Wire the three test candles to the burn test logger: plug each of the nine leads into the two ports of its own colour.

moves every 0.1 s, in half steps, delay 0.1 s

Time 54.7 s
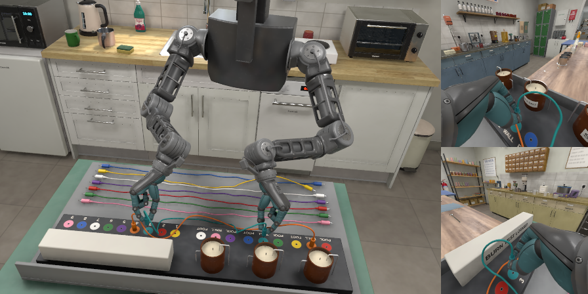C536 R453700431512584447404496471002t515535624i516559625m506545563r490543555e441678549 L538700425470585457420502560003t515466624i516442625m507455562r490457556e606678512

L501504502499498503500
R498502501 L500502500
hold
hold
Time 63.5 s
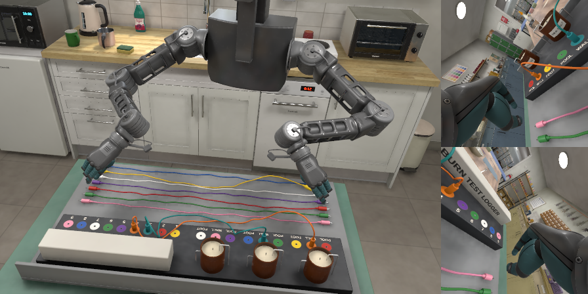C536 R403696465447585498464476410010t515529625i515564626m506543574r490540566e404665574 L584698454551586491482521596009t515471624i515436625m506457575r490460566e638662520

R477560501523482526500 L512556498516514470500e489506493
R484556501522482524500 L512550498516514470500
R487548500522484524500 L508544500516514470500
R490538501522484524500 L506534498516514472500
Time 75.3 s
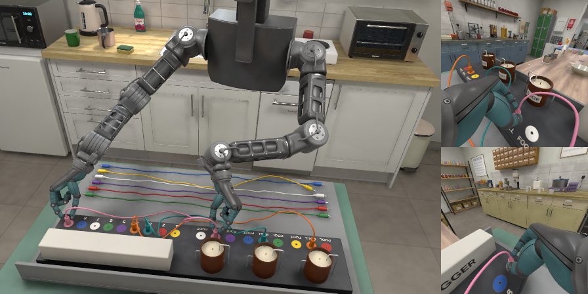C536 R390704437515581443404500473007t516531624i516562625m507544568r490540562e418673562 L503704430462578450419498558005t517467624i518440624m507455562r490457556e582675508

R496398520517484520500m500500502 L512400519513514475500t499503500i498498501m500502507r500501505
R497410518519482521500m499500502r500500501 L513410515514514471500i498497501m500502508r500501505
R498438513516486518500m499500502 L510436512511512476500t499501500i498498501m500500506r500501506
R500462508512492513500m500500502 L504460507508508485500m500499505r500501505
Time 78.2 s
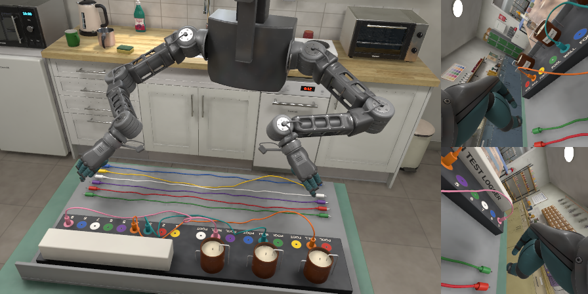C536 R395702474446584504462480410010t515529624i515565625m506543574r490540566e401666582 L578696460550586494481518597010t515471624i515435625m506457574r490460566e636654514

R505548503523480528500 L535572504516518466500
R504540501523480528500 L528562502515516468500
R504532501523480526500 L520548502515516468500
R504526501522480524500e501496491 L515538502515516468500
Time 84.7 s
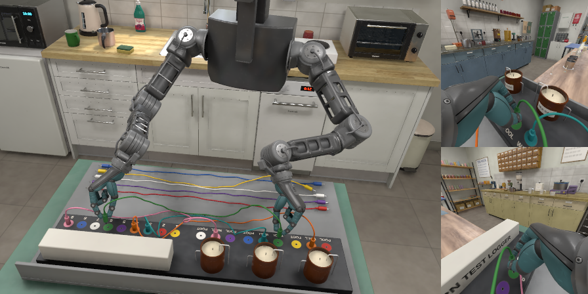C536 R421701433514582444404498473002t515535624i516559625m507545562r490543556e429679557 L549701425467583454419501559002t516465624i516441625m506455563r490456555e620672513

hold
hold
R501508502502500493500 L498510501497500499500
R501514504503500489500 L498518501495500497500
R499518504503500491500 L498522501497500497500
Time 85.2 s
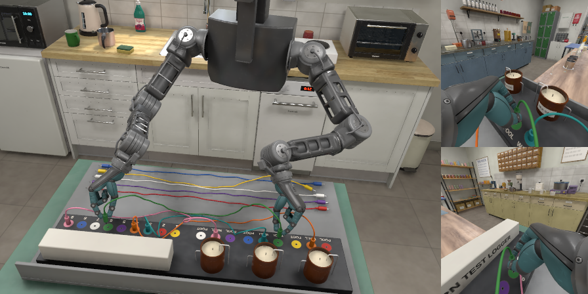C536 R422701433515582444404499473002t515535624i516559625m507545562r490543556e429679557 L549701425468582454419501559002t516465624i516441625m506455563r490456555e619672513

R499518503 L500518500
R500516500 L502512499
R502512499 L500510500
L500506500
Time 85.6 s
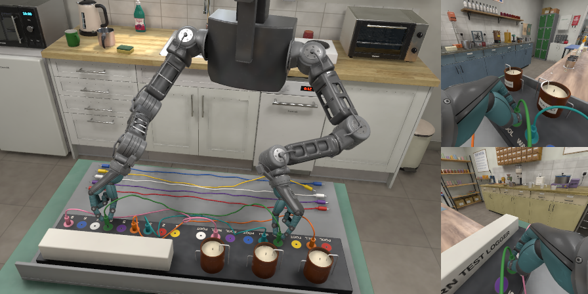C536 R421705434518582446404504474002t515535624i516559625m507545562r490543556e429680558 L549705425469582453419503559002t516465624i516441625m506455563r490456555e619673513

hold
hold
R501506504497500503500t501511496i501488496 L501508504496500501500t500489497i502511497
R504512505494500506500t501512496 L502514506492500500500i502511496
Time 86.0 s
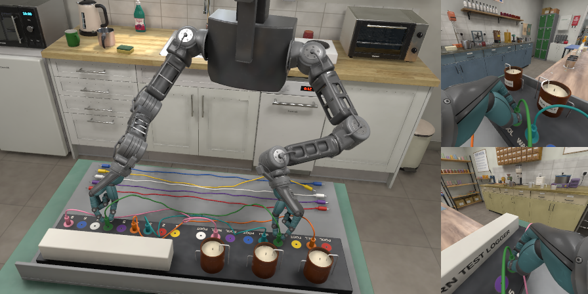C536 R422706434518582446404504473002t515535624i516559625m507545562r490543556e430680558 L549706425469582452419503559002t516465624i516441625m506455563r490456555e619673513

R504518505 L502518506t500487496i502513496
R501518504499500503500t501513496i502487495 L501520504t501484495i503516494
R502522506498500501500t502516495i503484494 L501518504498500501500t501482493i503518493
R502522508496500499500t502518494i503481493 L502522508496500501500t501479492i503521491
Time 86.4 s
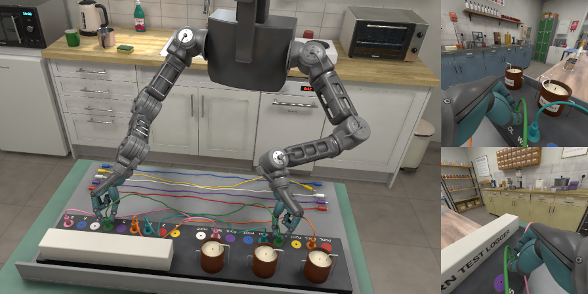C536 R422707434516581443404500473002t515535624i516559625m507545562r490543556e430682559 L549707425468580449419505559001t516464624i516441625m506455563r490456555e620675515

R502524512496500499500t502521492i504479491 L504526511496500501500t501477491i503523490
R502528512498500501500t502523491i504477490 L504528511498500501500t501475489i505526488
R503526510500500500500t502526489i505475488 L501526510500500500500
L500522508
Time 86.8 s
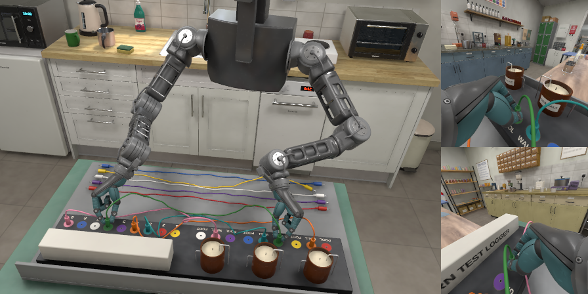C536 R422708435515578439404498473001t516536624i516558625m507545562r490543556e429684562 L549709426467578446419507558000t519463624i516441625m506455563r490456555e621676516

R502524508
hold
hold
R502526506509500495500
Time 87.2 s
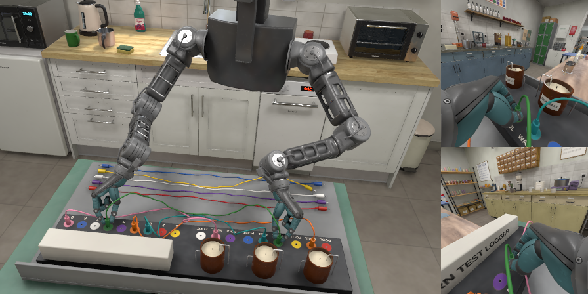C536 R422708435515578439404498473001t517536624i516558625m507545562r490543556e429684562 L549709426467577446419507558000t520463624i516441625m506455563r490456555e621676516

R499528504512500492500
R499528504512500492500
hold
hold
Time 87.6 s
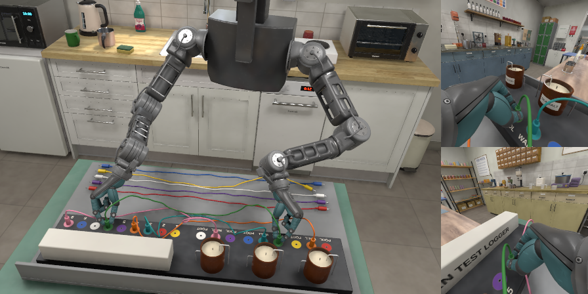C536 R421709434518579442404502473001t517536624i516558625m507545562r490543556e429683561 L549709426467577446419507558000t520463624i516441625m506455563r490456555e621676516

R503524510
R503528510
R504530511
R503528510
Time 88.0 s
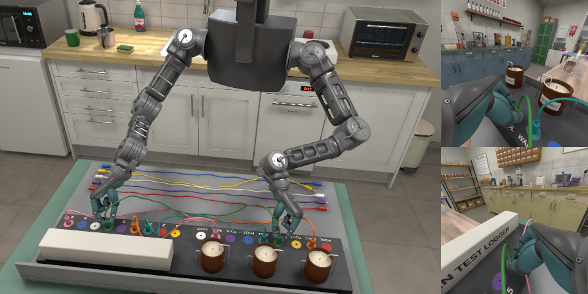C536 R421709434518579442404503473001t518535624i516557625m507545562r490543556e429683561 L549709426467577446419507558000t520463624i516441625m506455563r490456555e621676516

R502514506 L501508504502500499500
R502502499502500499500e498490492 L501502502500500500500
R501498497 L500498500
R499496498t501525489i505476489 L499496498
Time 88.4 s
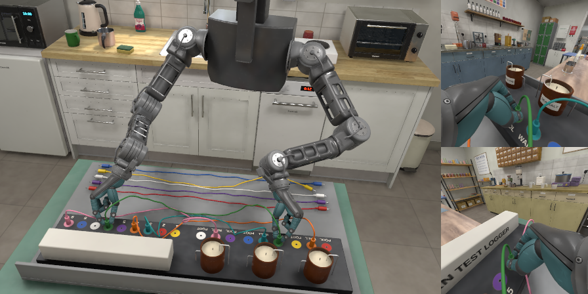C536 R421709434518580443404503473001t517535624i516557625m507545562r490543556e429683560 L549709426467577446419507558000t519463624i516441625m506455563r490456555e621676516

Rt500519493i503482493m500499503r500499502 L499498498t498483493i503519492m500500502r500501502
R501498497t499505498i501495498r500498506 L497498499t497496498i501506498m500501504r500501505
Rt499496500i500504500m499499510r500499507 L498500501t497505500i500497500m500501509r500504508
R502496499t499495500i500505500m499499506r500500507 L499496503t497506500i500496500m500501506r500502507
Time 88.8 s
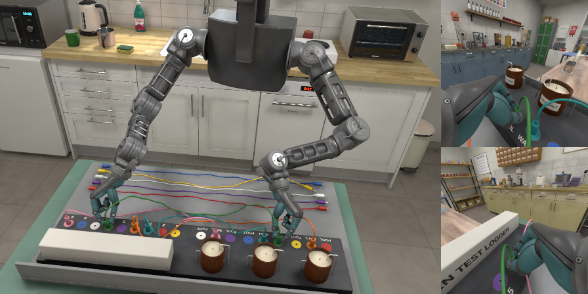C536 R421709434519580443404503473002t516535624i516559625m507544565r490541560e429682560 L549709426468577446419507558001t517464624i516441625m506456565r490458559e621676516

R500476506i499504500r500499505 L502478506t497506501i499496500r500501506e510488497
R496452514501500502500t499496500i499505500m500500502 L505450511t499505501i499496500m500500502r500500503e517478493
R493422519505496509500i499502500m500500502 L510422518504504492500t500502500i499498500m500500502
R494404521511490515500m500500502 L513404521509508482500m500500502
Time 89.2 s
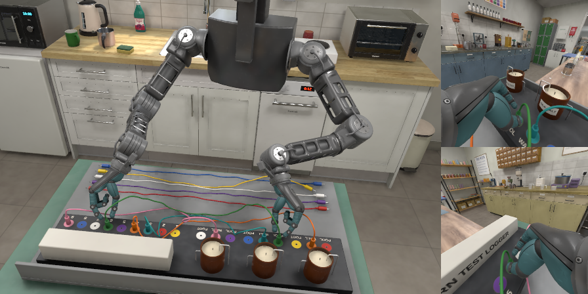C536 R421702436518580443404502473009t515530624i515564625m506544571r490540566e428681560 L550702427468577446419507558010t515471625i515436625m506457571r490460566e622674515

R494398521517484520500m500500502 L512400519513512475500m500500502
R495410518519484521500m500500502 L509408516516514472500m500500502e500452475
R496436514516486518500 L506436513514512477500
R499462509512490513500 L503460510507508483500
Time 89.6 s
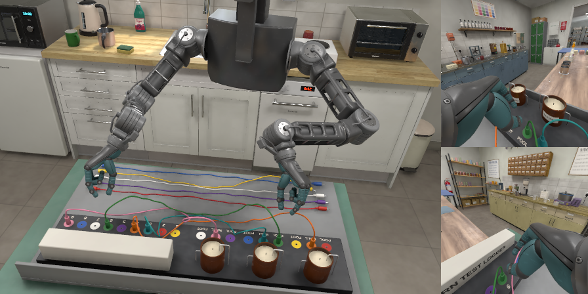C536 R420683440511588454407492463010t515529624i515565625m506543574r490540566e423675558 L553683432478587455426515566010t515471624i515435625m507457574r490460566e624666512

R499486504 L502486506
L501494502501500497500
hold
R500500500
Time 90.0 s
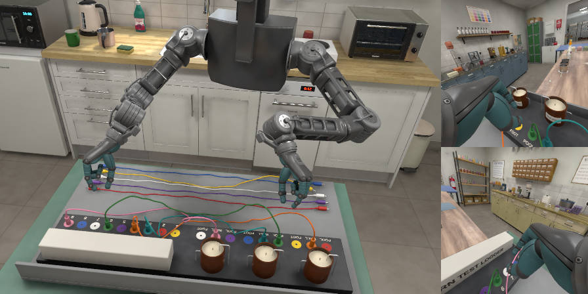C536 R419680441509590458409490459010t515529624i515565625m506543574r490540566e422672557 L553680433481589458428517568010t515471624i515435625m507457574r490460566e624663510

R499500503 L500502500
R497502509 L506502506
R491502518501500502500 L514504517501500497500
R485506532506496506500e474502525 L525504528504504492500
R480506542510490513500e466498532 L532506536508508487500
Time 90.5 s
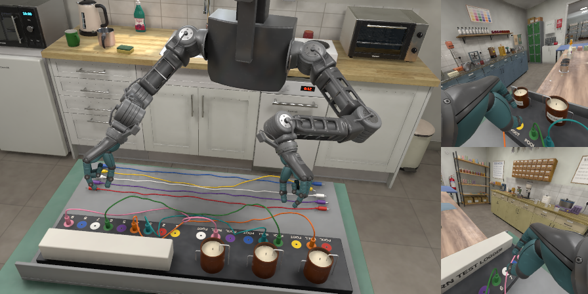C536 R419680443509590457409490459010t515529624i515565625m506543574r490540566e421672559 L554681434482589458428517568010t515471624i515435625m507457574r490460566e625663511

R477506547517486520500 L538506541512510479500
R478506549520484523500 L538506542514512472500
R478508549522482524500 L536506543516514470500
R478508549522480524500 L536504543516514470500
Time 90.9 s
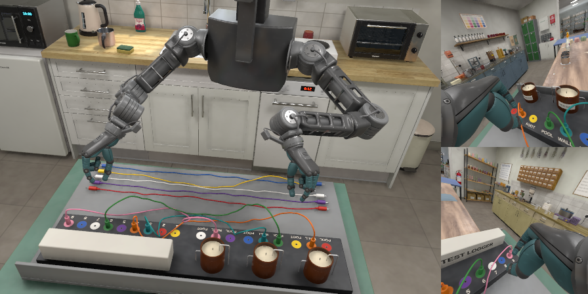C536 R414682452500594467415483451010t515529624i515565625m506543574r490540566e414672565 L562682442492594466436521574010t515471624i515435625m507457574r490460566e632660514

R478508549523480526500 L538506542516514470500e526476511
R479508546523482526500 L538508541518514469500
R479512546523482526500 L536510541516514470500
R479516546522482524500 L536514541516512470500
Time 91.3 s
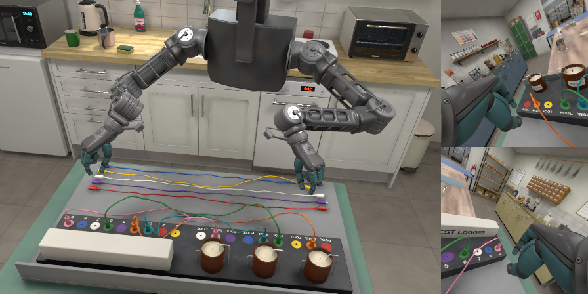C536 R409683463486597481426477437010t515529624i515565625m506543574r490540566e408670572 L570683451509597476449525582010t515471624i515435625m507457574r490460566e638656516

R479522546523480526500 L535520539516512470500
R480526542521480527500 L533524538518514469500
R480532538521482527500 L532530536518514469500
R482538535522482524500 L532536534516514472500
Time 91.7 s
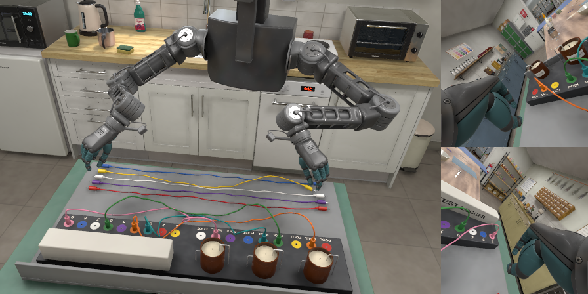C536 R404687472469595493440475424010t515529624i515565625m506543574r490540566e403668580 L578687460528595485463526589010t515471624i515435625m507457574r490460566e642654519

R484544530522482524500 L528544529516514472500
R489548524523482526500e488492521 L524548522516514470500
R491556518523482526500 L517554516516512470500
R491556511521480527500 L514558510516512470500
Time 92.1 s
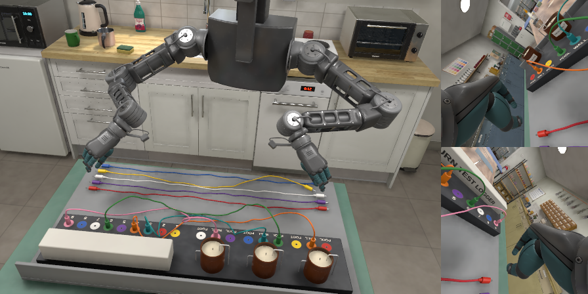C536 R400696479453588502455478413010t515529624i515565625m506543574r490540566e400667585 L585695466546588491477521595010t515471624i515435625m507457574r490460566e644655521

R494558508520480525500 L511560509516514470500e485512492
R496556508520482525500 L511558507516514470500
R496550508522482524500 L508550506516514470500
R497542505523482526500 L506546505516514470500
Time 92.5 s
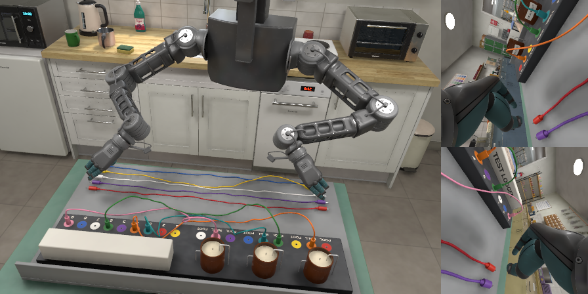C536 R398707481437577507471485406010t515529624i515565625m506543574r490540566e400668586 L588707468563577495490514598010t515471624i515435625m507457574r490460566e641657520

R497534505521480527500 L504536505516514470500
R499528504520482525500 L503528503514512472500
R499520504517486520500 L503518501512510479500
R500512500510490513500 L501514502508508485500
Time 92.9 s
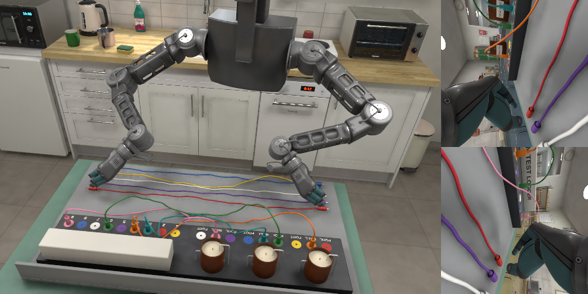C536 R397714483423563508486496401010t515529624i515565625m506543574r490540566e401669586 L590714469578563496501504600010t515471624i515435625m507457574r490460566e638661518

R500506500 L500508500504504492500
R500504500503498501500
hold
R500500500
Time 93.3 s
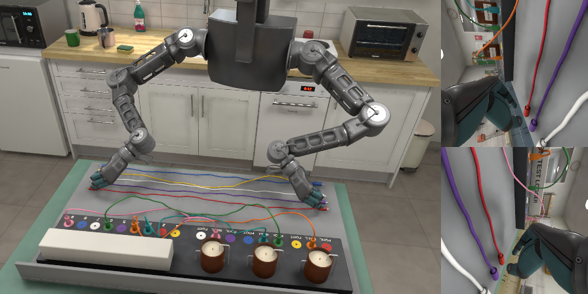C536 R396716483419557508491500400010t515529624i515565625m506543574r490540566e401669585 L590716469582557496505500600010t515471624i515435625m507457574r490460566e636662518

hold
hold
R498512501 L503512497
R497522503 L505522496502498499500
R499532503 L503530497
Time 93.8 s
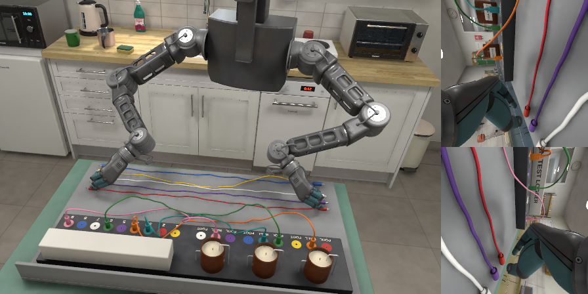C536 R396716483419558508491500400010t515529624i515565625m506543574r490540566e401669585 L590716469582558496505501600010t515471624i515435625m507457574r490460566e636662518

R500530500t500503500i500497500 L499530498i500501500
R501526497t501504499i501496499 L500526500t501496499i501505499
R500518500t500503500i500497500 L500518500t500498500i500503500
Rt501504499i501496499m500500499 Lt501495499i501505499m500500499r500500499
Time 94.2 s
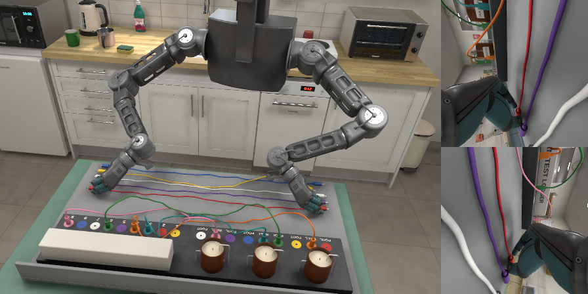C536 R396722483419558508490500400007t515531624i515563625m506543574r490540566e402671585 L591722468582557497504499600009t515470624i515436625m507457574r490460566e635664518

Rt501509498i501491498m500500497r500500497 Lt501490497i501510497m500500497r500500497
R499506504500500500500t502515495i503486495 Lt502484495i503514495
Rm500500497r500500497 Lm500500497r500500497
Ri502486495m500500497r500500497 Lt501489497i502514495m500500497r500500497
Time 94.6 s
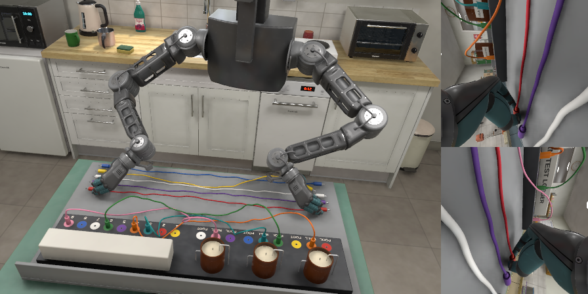C536 R396723482418557507490499400001t515536623i516560625m506544572r490540564e403672585 L591722468582557497504500600001t515465622i516440624m507456572r490460563e635664518

Rt501510497m500500497 Lm500500497
Ri502486495m500500497r500500497 Lm500500497r500500497
Rt501511497m500500497r500501497 Lt501489497m500500497r500500497
hold
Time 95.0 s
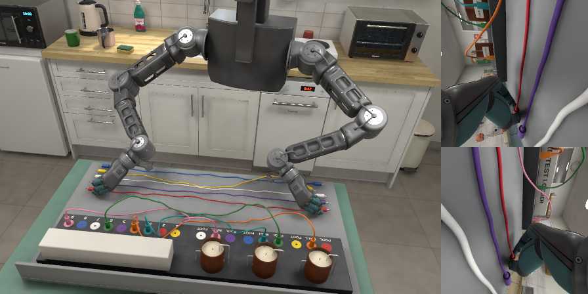C536 R396723482418557507491499400001t515536623i516560624m506544569r490540560e403672585 L591722468582557497504500600001t515464623i516440624m507456568r490460560e635664518

Rm500500497r500501498 Lm500500497r500499498
R505498503t502515495i503481493m500500497r500501498 L499498504t502485494i503519492m500500497
R513484500t502516494i504480492 L499488503t502484494i504520492r500499499
R523458493499502496500t502517494i504479492m500501498r500501499 L499464496497498505500t502483494i504521492m500499498r500499499
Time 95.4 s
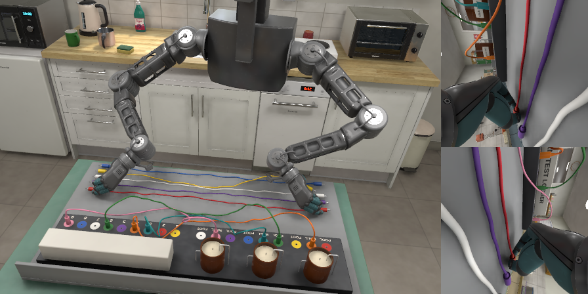C536 R396723483418557507490499400000t515536623i516560624m507544565r490541557e403672585 L591722468582557497504500600000t515464623i516441624m507456565r490459557e635664518

R534426481493506490500t501512496i502487495m500501498r500501499e498484480 L498438488493494513500t501489497i502513496e513472496
R544408472484512484500t501506498i499493497e503482470 L497420484489490520500t501494499i499507498r500499499e518464498
R549404468480518477500t503507498i499493498 L499414484487486525500t502493498r499499499e521466502
R553412462477520474500 L500414481486484529500e523470505
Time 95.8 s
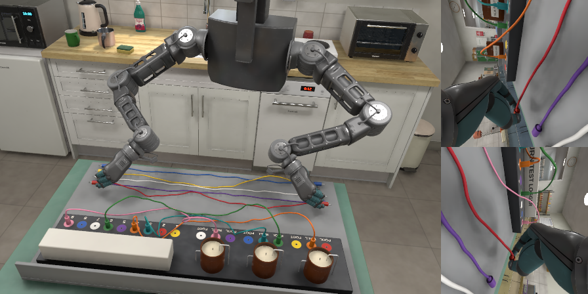C536 R403710480422563508486495401001t514535623i517559624m507545563r490543556e403670582 L590712466577563497500504600002t514465624i517442625m507455563r490458556e637660518

R559424454477520474500 L501418477485484532500e521472506
R563434447477520474500 L498420467483484533500e513472502
R566444444477520474500 L496428459484484530500
R566454442477520474500 L493436450484484530500
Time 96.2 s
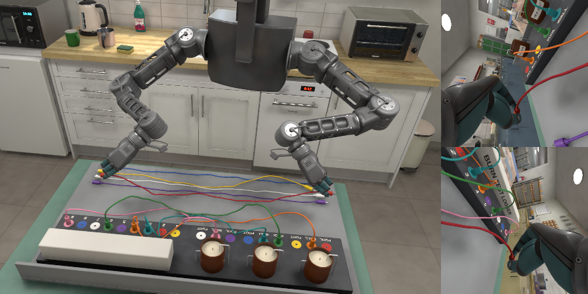C536 R415694471437577506471484406002t516535624i516559625m507545562r490543556e408669571 L589696462562578498487513598002t515465624i516441625m507455563r489457556e641654519

R567460439477520474500 L493446444484484530500
R567464439475520474500 L494454439482484531500
R567468439475520474500 L492462435482484531500
R565472440475520472500t501511497i501489496e559492446 L490470434485484532500
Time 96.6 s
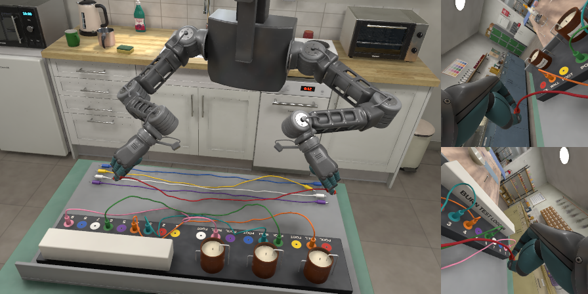C536 R429686459453588501454476414002t516535624i516559625m507545562r490543556e420670558 L587684450545589494472520594002t515465624i516441625m507455563r489457556e641651517

R565476440477520472500t501508498i501491497 L491476432485484532500
R563480440477520474500t501511497i501489496 L492480433483484533500t502490497i501509497
R566484442477520474500t501508497i501491497 L492486433482484531500t502492498i501507498
R564486442475520474500t501511497i502489497 L494492433482484531500t502490497i502509497e484502488
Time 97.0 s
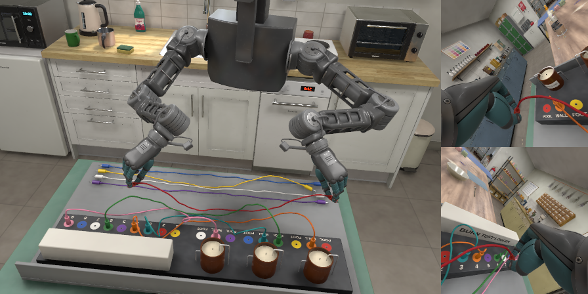C536 R443681446471595492437474427002t516535624i516559625m507545562r490543556e433669547 L584679436524596488457521588002t515465624i516441625m507455563r489457556e637652514

R564488442475518474500t501513496i502487496 L492500433482484531500t501492498i501507498
R562496445475518474500t501515495i502485495 L494514441482484531500t501490497i501510497
R563506447475520472500t502517494i503483493 L496536453482484531500t501488496i501512496
R550528457477520472500t502519493i503481492 L504554472482484531500t502486495i503514495
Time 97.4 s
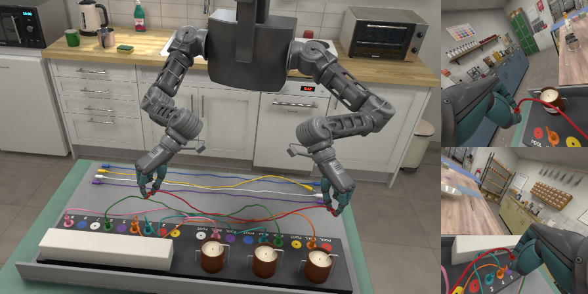C536 R457679434487597478423476440001t515535624i516559625m507545562r490543556e446666540 L582679423505598479443520579002t515465624i516441625m507455563r489457556e634653512

R532554475477520474500t503520492i504480491 L510566493482484531500t502483494i503516494
R509572495477520474500e504540520 L513566508483484533500t501491497i501509497
R494572508475520474500t502517493i503484493 L513562515485484532500t501493498i500507497
R488560514475520474500t502510497i499490496 L512548513484484530500
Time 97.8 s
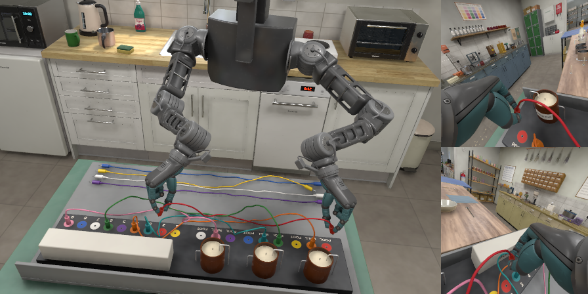C536 R465688427501593464412484456001t515536624i519558625m507545562r490543556e454670539 L583691419486594467430514570001t515465624i516441625m507455563r489457556e637659517

R486550517475518474500t503508498i498492497 L512540513484484530500
R490536516480516477500t503508498 L510530512486486528500
R492526513486514481500 L507522510488490521500
R496512508490508488500 L504512505493494513500
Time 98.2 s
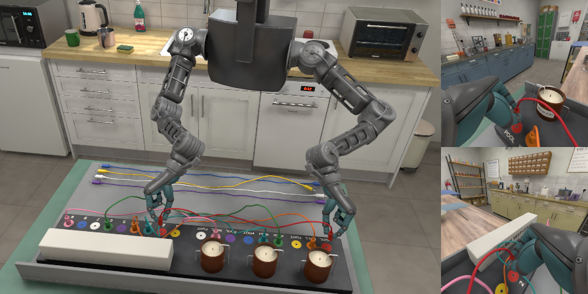C536 R463699430511585449405495470002t516535624i516559625m507545562r490543556e451680547 L584699422472585456421505561002t515465624i516441625m507455563r489457556e642663524

R497508503 Le508494504
L502502499
hold
L500502500500500500500
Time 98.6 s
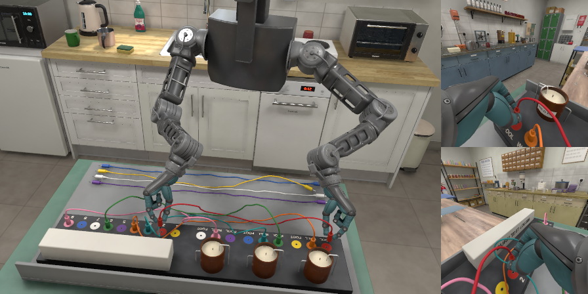C536 R463700431514582444404498474002t516535624i516558625m507545562r490543556e451682549 L585701422468582452419502558002t515465624i516441625m507455563r489457556e644662525

hold
hold
hold
hold
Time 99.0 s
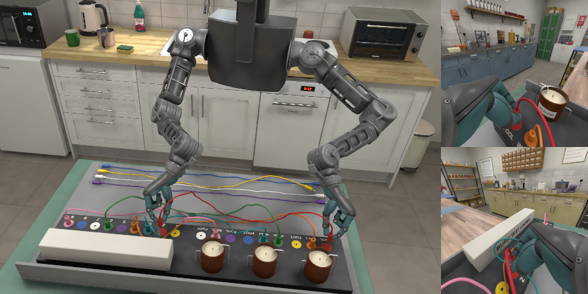C536 R463700431514582445404498473002t516535624i516558625m507545562r490543556e451682549 L585701422468582452419502558002t515465624i516441625m507455563r489457556e644662525

hold
hold
hold
R503510501503500495500 L498508501503500503500
R503520503506500492500 L498518501507500508500
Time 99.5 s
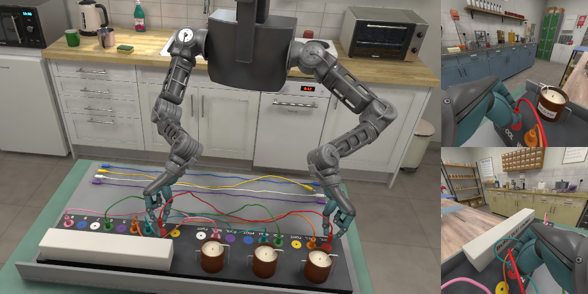C536 R463700431514582445404498473002t516535624i516558625m507545562r490543556e451682549 L585701422468582452419502558002t515465624i516441625m507455563r489457556e644662525

R501524502506500494500 L498522501
R500518500 L500518500
R500514500 L499514498
R500510500 L499510498
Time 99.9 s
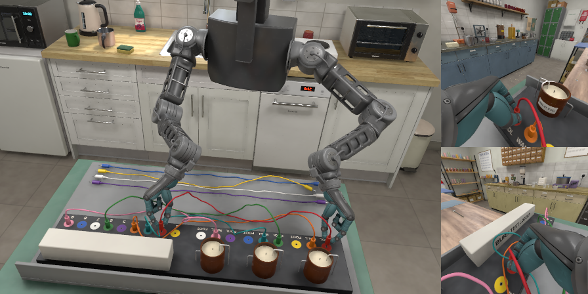C536 R463704431517583447404503473002t516535624i516558625m507545562r490543556e452683549 L584705422465582455419498558002t515465624i516441625m507455563r489457556e643663525

R500506500 L500506500
R500502500
hold
hold
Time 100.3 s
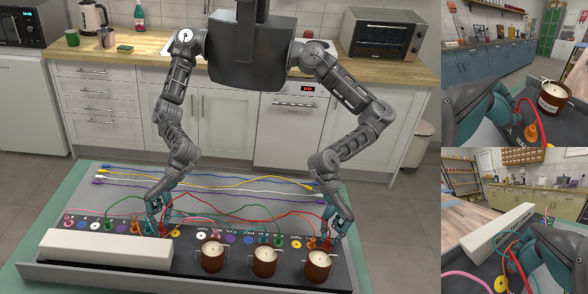C536 R463706431517583447404503473002t516535624i516558625m507545562r490543556e452683549 L584706422465582455419498558002t515465624i516441625m507455563r489457556e643664525

hold
R499508504496500499500t501511497 L503506503499500504500t500491497i501508498
R500512506494500500500t501511496i501491497 L504512505499500509500t501491497
R500516506496500499500t501513496i501489497 L504518505t501490496i502510497
R499518504t501515495i502486495 L499520504t501488496i502513496
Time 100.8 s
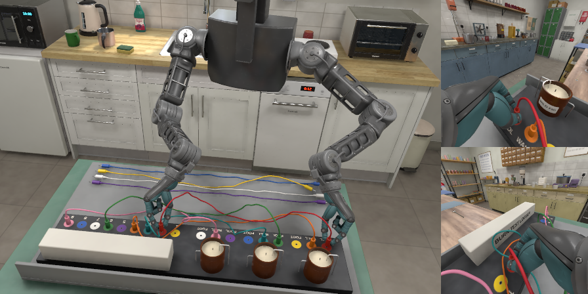C536 R463706431517582445404502473002t516535624i516559625m507545562r490543556e451685551 L585706422463581454419496558002t516465623i516441625m507455563r489457556e644664526

R497520503497500499500t502517494i503483494 L499518504498500501500t501486495i503516494
R498520507496500499500t502519493i504480492 L498520507496500501500t501483494i503519493
R499524509494500502500t501521491i504478490 L499522511494500502500t501480493i503521492
R499526509496500501500t500524490i503476489 L499524511t501478491i504523490
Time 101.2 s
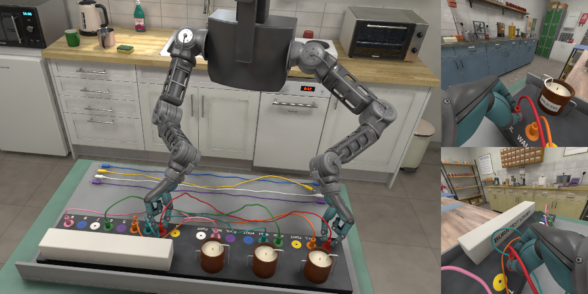C536 R463708432518580443404502473001t517536624i517559625m507545562r490543556e451686553 L585709423462579452419496558001t516464623i516441625m507455563r489457556e645664528

R499522509 Lt501477490
Rt500524490i502475489
L497520509i505523489
hold
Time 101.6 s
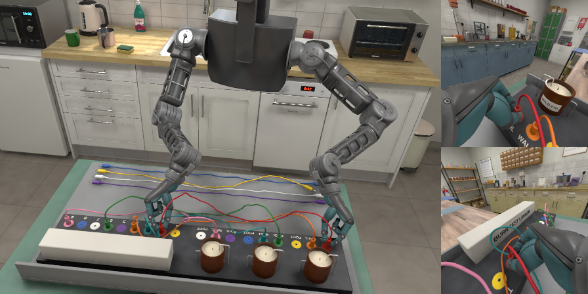C536 R463709432517578440404501473000t518536624i518558625m507545562r490543556e450688554 L585709423461578450419497558000t517463623i516442625m507455563r489457556e645665529

hold
L496520508506500494500
L494520508511500488500
L494520508511500488500
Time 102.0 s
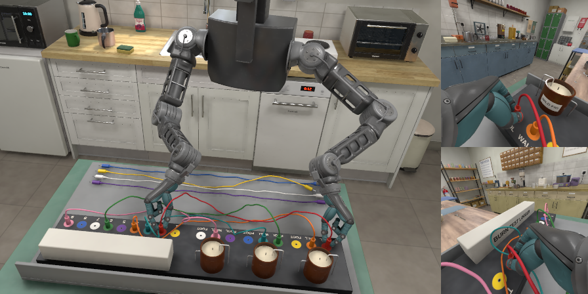C536 R463709432517578440404501473000t518536624i517558625m507545562r490543556e450688554 L585709423462578451419498558000t518463623i516442624m507455563r489457556e645665528

Lt498478491
hold
hold
L495522510505500494500
